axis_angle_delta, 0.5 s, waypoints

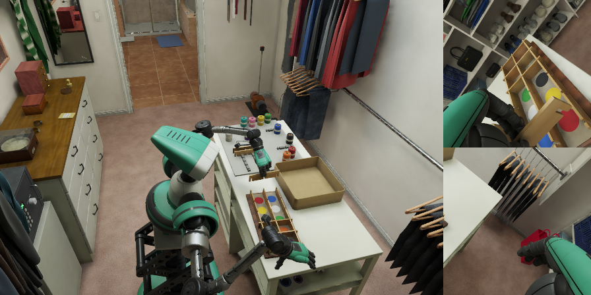R 378 -491 285, 0 0 -100, 100 0 0, 96, tips 15 -12 123, 21 106 124, 4 106 125, -13 107 122, -28 104 102. L 494 116 163, 23 -6 -97, 6 100 -5, 0, tips 15 -39 125, 23 -55 125, 7 -54 126, -10 -42 56, -22 -42 51. Base. Camera -29 -1063 1293, 19 78 -60, 97 -24 0

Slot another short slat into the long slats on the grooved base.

right position: 0.0 0.0 0.0
left position: -0.9 -12.6 -1.7; rotation: -0.13 0.05 0.99 3.2; gripper: 0.0; thumb: 0.1 -1.5 -0.5; index: -0.1 0.8 -0.3; middle: -0.1 0.9 -0.5; ring: 0.0 0.0 0.0; little: 0.1 0.1 0.1
base: 0.1 -0.1 0.0
